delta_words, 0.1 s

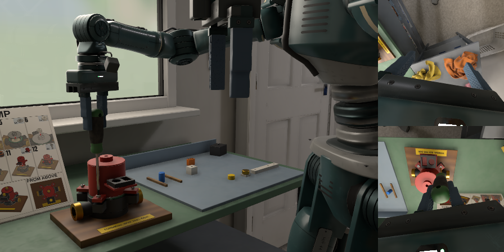R -214 139 835, 0 100 -1, -57 -1 -82, 31. L 47 28 467, 0 100 0, 13 0 -99, 110. Base. Camera 393, 0 17 99, 100 0 0

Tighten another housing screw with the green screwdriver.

R right 2 down 1 away 1 cw 30 close 9 L right 0 B500500500
